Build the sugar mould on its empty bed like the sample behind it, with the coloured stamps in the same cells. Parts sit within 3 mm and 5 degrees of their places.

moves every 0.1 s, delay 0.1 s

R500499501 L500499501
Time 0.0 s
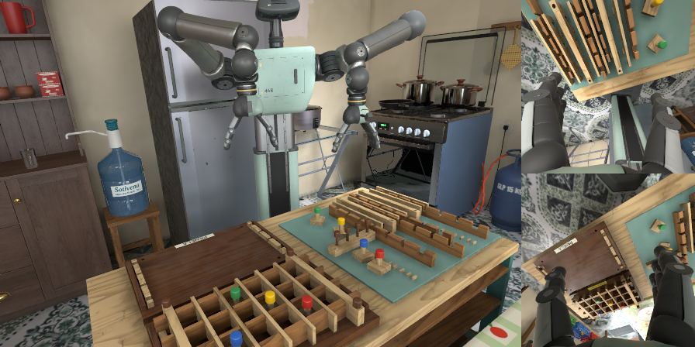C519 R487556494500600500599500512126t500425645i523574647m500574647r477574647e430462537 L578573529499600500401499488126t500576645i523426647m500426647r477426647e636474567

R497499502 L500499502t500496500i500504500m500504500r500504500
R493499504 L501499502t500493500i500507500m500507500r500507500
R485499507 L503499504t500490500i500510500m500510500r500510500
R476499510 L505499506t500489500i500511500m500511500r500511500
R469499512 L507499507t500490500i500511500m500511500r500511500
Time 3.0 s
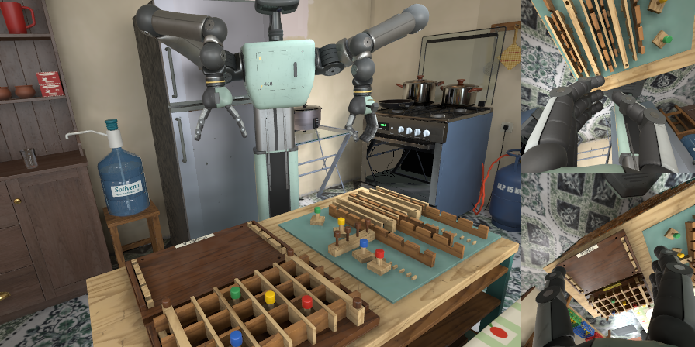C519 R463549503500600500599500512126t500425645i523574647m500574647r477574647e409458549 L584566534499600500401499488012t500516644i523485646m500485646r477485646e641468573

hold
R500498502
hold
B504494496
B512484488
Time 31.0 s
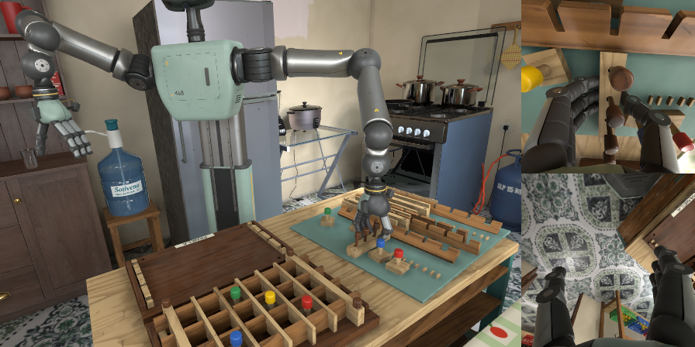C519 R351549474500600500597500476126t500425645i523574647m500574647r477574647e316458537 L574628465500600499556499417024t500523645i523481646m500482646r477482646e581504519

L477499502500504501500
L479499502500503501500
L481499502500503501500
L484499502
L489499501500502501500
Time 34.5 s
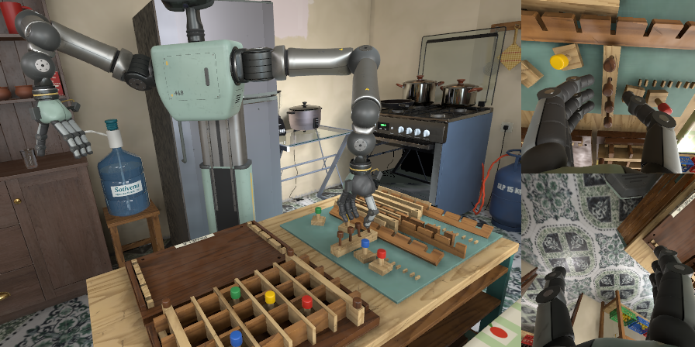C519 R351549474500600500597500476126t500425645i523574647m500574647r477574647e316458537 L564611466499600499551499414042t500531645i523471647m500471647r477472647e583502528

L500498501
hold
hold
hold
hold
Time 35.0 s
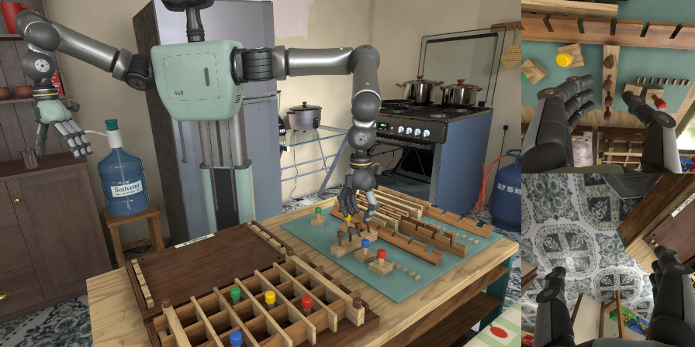C519 R351549474500600500597500476126t500425645i523574647m500574647r477574647e316458536 L564608465499600499551500414042t500531645i523471647m500471647r477472647e583502528

L499499502
hold
hold
L502499501500502500500t500498500i500501500m500501500r500502500
L505499502500505500500t500495500i500505500m500505500r500505500
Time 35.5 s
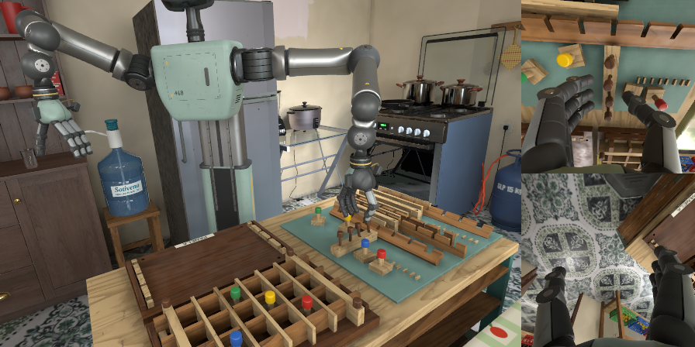C519 R351549474500600500597500476126t500425645i523574647m500574647r477574647e316458536 L564608466499600499550500414042t500531645i523471647m500471647r477472647e584502529

L510499503501510500500t500491500i500508500m500508500r500509500
L514499503501514499500t500489500i500511500m500511500r500511500
L516499503501517499500t500494500i500506500m500505500r500506500
L518499504502519499500t500494500i500506500m500505500r500505500
L518499505502519500500t500497499i500502499m500502499r500502499
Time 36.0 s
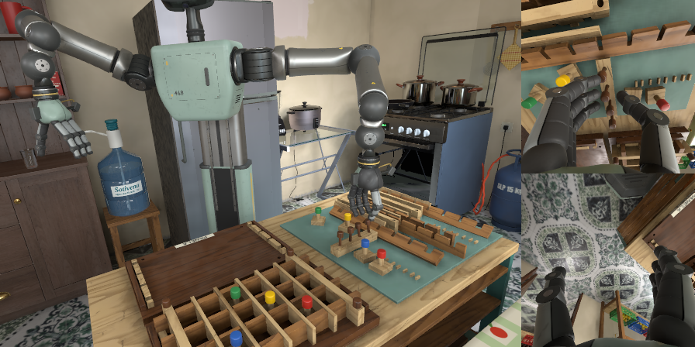C519 R351549474500600500597500476126t500425645i523574647m500574647r477574647e316458536 L571608467500600501528501404023t500521645i523481647m500480647r477482647e584501530

L518499504502519500500t500492497i500504498m500505498r500505498
L519499504502519499500t500498500i500502500m500503500r500501500
L518499504501519499500t500496499i500502500m500501500r500502500
L518499505501520499500t500493498i500504500m500503500r500503500
L518499504502519499500t500501500i500499500m500499500r500500501
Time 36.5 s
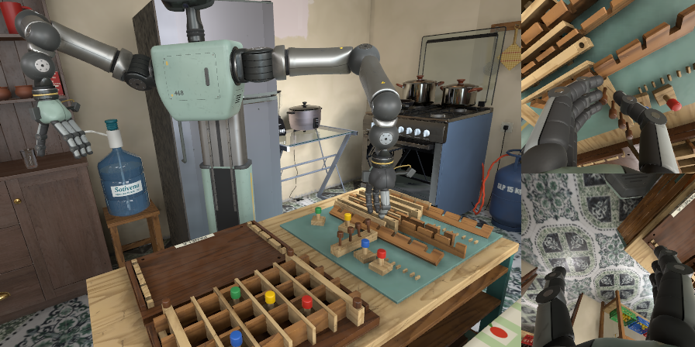C519 R351549474500600500597500476126t500425645i523574647m500574647r477574647e316458536 L582609468502600504492504400015t500516644i523484646m500484646r477485646e584501530

L518499504502519500500t500502501i500499500m500500501r500499500
L518499504502519500500e499503499
L518498504502519499500
L518498504502519499500r500499500
L517499504501519499500
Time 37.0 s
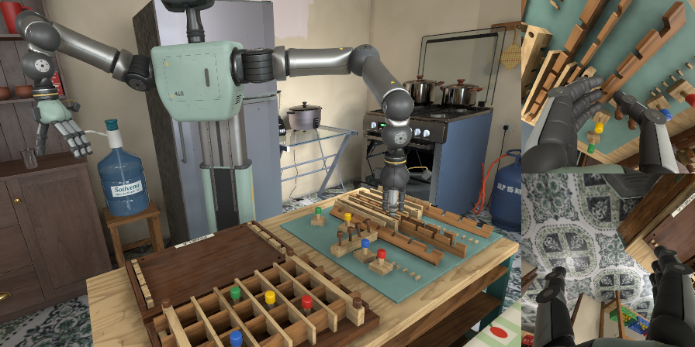C519 R351549474500600500597500476126t500425645i523574647m500574647r477574647e316458537 L592609470505600506457507410015t500517645i523484646m500484647r477485646e584501530

L515500504501519499500
L514500504502519499500
L511500503502519499500
L509501502502519499500
L508501502501517500500
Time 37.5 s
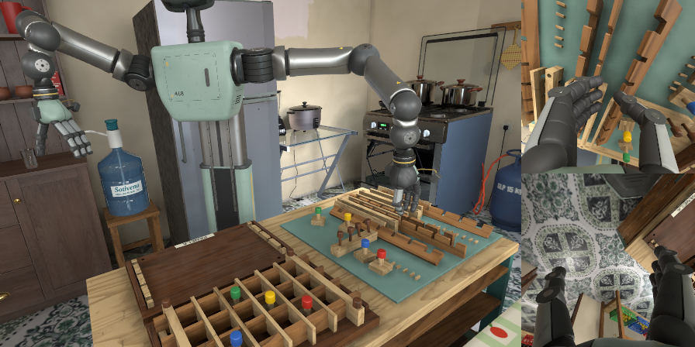C519 R351549474500600500597500476126t500425645i523574647m500574647r477574647e316458537 L600609471509599506428511431015t500517645i523484646m500484647r477484646e584501530

L508501503501515500500
L509503503501511499500
L513511503500506499500
L516519504500502500500
L513518504
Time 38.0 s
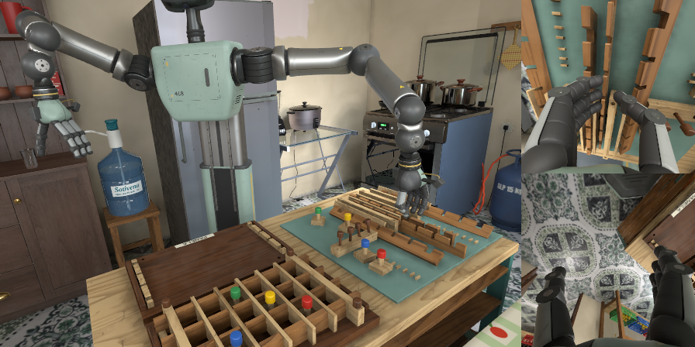C519 R351549474500600500597500476126t500425645i523574647m500574647r477574647e316458537 L605612472511599506416512447015t500517645i523484646m500484647r477484646e584501529

L505513502
hold
L499500502
hold
hold
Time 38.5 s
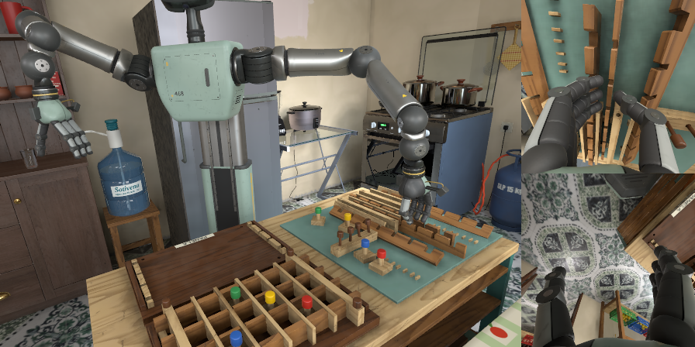C519 R351549474500600500597500476126t500425645i523574647m500574647r477574647e316458537 L608619473511599506416512448015t500517645i523484646m500484647r477484646e583502525

L499501500
L498503499500501499500
L498505499
L499506500
L499507501
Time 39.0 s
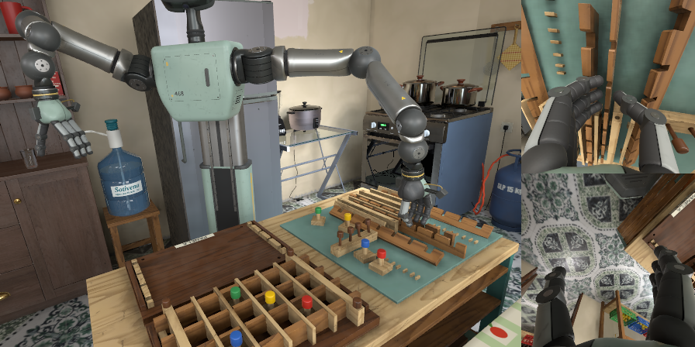C519 R351549474500600500597500476126t500425645i523574647m500574647r477574647e316458537 L608621472511599506415513448015t500517645i523484646m500484647r477484646e582503524

L499507502
L499505501
L499502501
L499500501
hold
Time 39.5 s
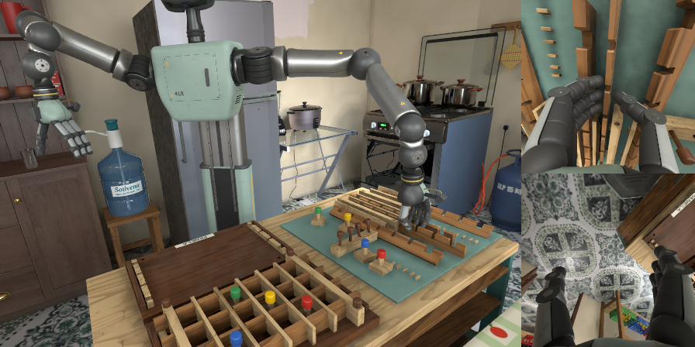C519 R351549474500600500597500476126t500425645i523574647m500574647r477574647e316458537 L608624472511599506415513448015t500517645i523484646m500484647r477484646e582504522

hold
Lt500497500i500502500m500504499r500503500
Lt500496500i500504500m500506499r500504500
Lt500496500r500505500
Lt500496500i500504500m500505500r500505500
Lt500496500i500504500m500504500r500505500
Lt500498500i500504500m500504500r500505500
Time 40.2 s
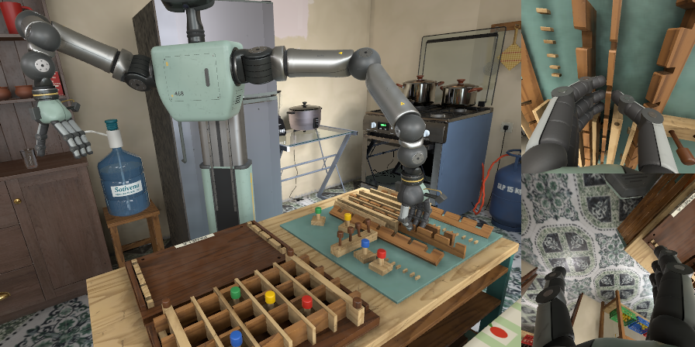C519 R351549474500600500597500476126t500425645i523574647m500574647r477574647e316458537 L608624472511599506415513448006t500513645i523488646m500489647r477489647e582504522

Lt500501500i500504500m500499500r500500499
Li500505500r500499500
Lt500490496i500503499m500505498r500505498
Lt500480490i500507496m500511496r500511496
Lt500473485i500511494m500515494r500515494
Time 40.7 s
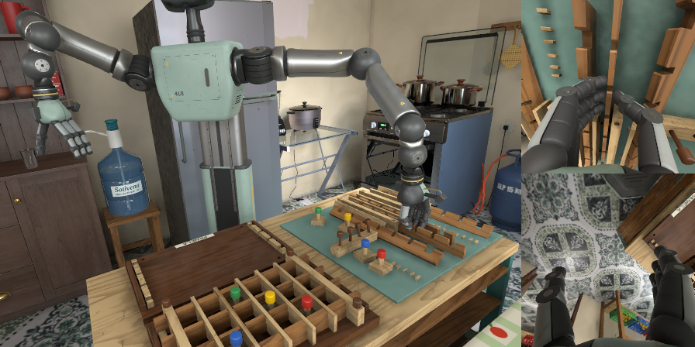C519 R351549474500600500597500476126t500425645i523574647m500574647r477574647e316458537 L608624472511599506415513448004t500513645i523491647m500491646r477491646e582504522

Lt500475486i500512494
L500495501t500476487
L500489501
L498478502
L496464502
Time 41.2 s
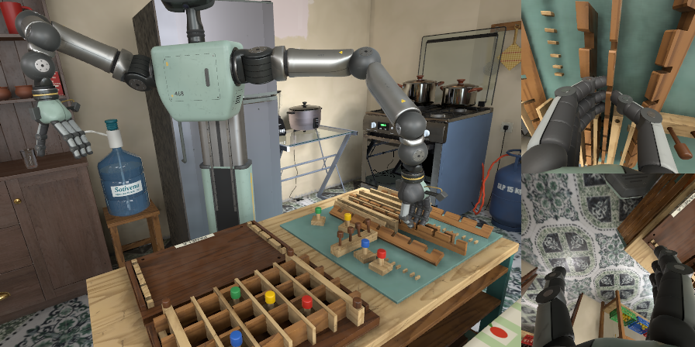C519 R351549474500600500597500476126t500425645i523574647m500574647r477574647e316458537 L608621472511599506415513448002t500511644i523491646m500491646r477492646e582503523

L491458502
L482461501
L478471500501498500500
L479483499501494501500
L477492498500490501500
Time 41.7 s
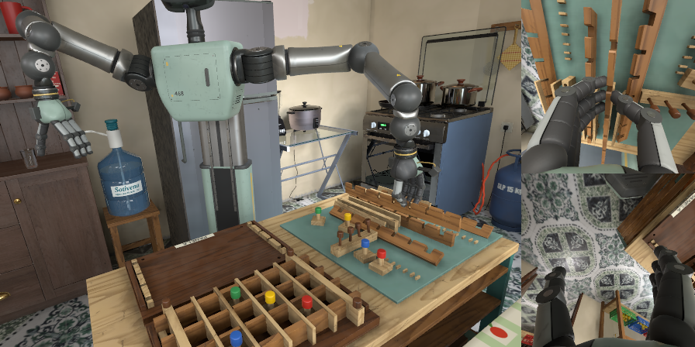C519 R351549474500600500597500476126t500425645i523574647m500574647r477574647e316458537 L601603472512599506417513447002t500511644i523491646m500491646r477492646e584499533

L470496498500487500500
L462497499500485500500
L453498498499484500500
L446498498499484500500
L444499497500484500500
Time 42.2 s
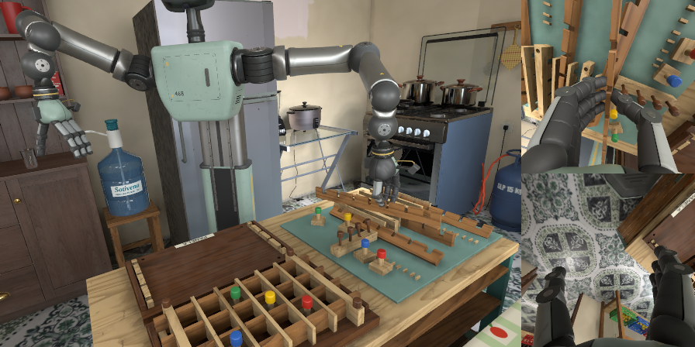C519 R351549474500600500597500476126t500425645i523574647m500574647r477574647e316458537 L581602471509599508433512426002t500511644i523491646m500491646r477492646e584499531

L445499497500483501500
L445499497500483501500
L445499497500483500500
L445499497499484500500
L445499497499484500500
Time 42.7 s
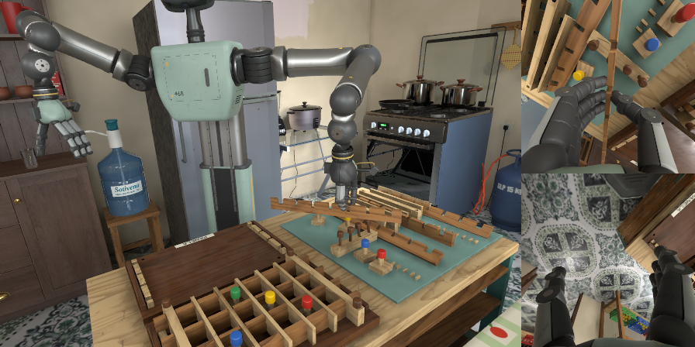C519 R351549474500600500597500476126t500425645i523574647m500574647r477574647e316458537 L551602469506599511459512410002t500511644i523491646m500491646r477492646e581502520

L445499498500483501500e487506467
L446498497500483501500e484505466
L445498496499483500500e481505464
L445499498499484500500e478505463
L444499497499484501500e475500462
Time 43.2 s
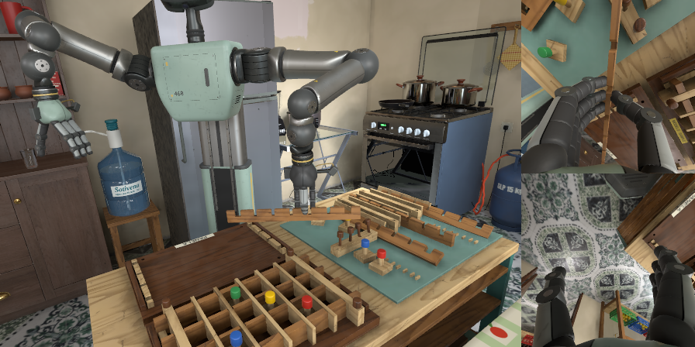C519 R351549474500600500597500476126t500425645i523574647m500574647r477574647e316458537 L521601467502599511488511401002t500511644i523491646m500491646r477492646e574505503

L446499497499483501500e471494461
L446498497499483500500e467492461
L445498497499483500500e464493462
L445499497500483501500t500477488m500514494r500514493e461495464
Re501501499 L448499497500483501500e462495469
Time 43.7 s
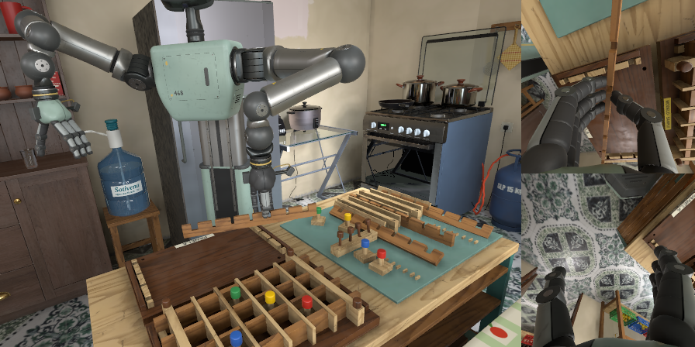C519 R351549474500600500597500476126t500425645i523574647m500574647r477574647e316458537 L491601465499599510519511402002t500511644i523491646m500491646r477492646e558503482

L453499498499483501500e464498474
L463501500499483500500
L475501500499484501500
L479503499499488501500
L476506499499493500500
